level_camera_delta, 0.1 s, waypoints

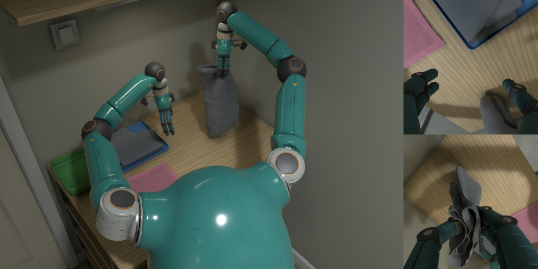R 106 695 1120, 0 100 -1, 2 -1 -100, 0, tips 0 -10 145, 12 4 147, -12 5 147. L -90 870 1021, 21 98 0, -2 0 100, 100, tips 0 59 146, 12 -58 147, -12 -58 147. Base. Camera 1820, 3 67 74, 100 -4 0

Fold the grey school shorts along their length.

R501510491501499499501t500525485i500480489m500480489 L499499500500500500501t500500500i500499500m500500500 B500501500
